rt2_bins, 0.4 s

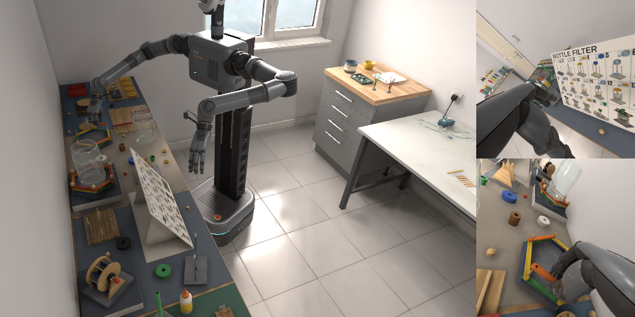R 496 -502 78, 1 -1 -100, 85 53 0, 4, tips 17 36 123, 24 57 125, 6 57 124, -14 43 57. L 544 340 271, -1 1 -100, -87 -50 0, 96, tips 17 13 122, 29 -106 123, 6 -107 125, -18 -107 121. Base. Camera 1332 1136 1143, -64 -47 -61, -63 78 6

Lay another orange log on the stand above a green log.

0 126 128 121 128 128 130 255 128 128 128 128 128 128 128 128 128 128 128 128 128 128 128 128 128 128 0 128 128 128 128 128 128 128 128 128 128 128 128 128 128 128
